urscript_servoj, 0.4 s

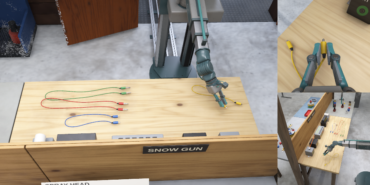R joints 1 78 74 69 42 -47 121, 768 103 86, 56 49 -67, 62 -78 -5, 13. Torso joints 671. Base. Camera 1583 -430 1328, -59 4 -81, 5 100 2
servoj([0.0124, 1.3665, 0.074, 0.069, 0.7350, -0.8264, 2.1167])
rq_move(222)
set_torso([0.671])
set_base([0.000, 0.000, 0.0000])

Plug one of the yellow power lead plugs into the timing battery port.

servoj([0.0781, 1.3821, 0.089, 0.084, 0.5493, -0.6731, 2.4778])
rq_move(255)
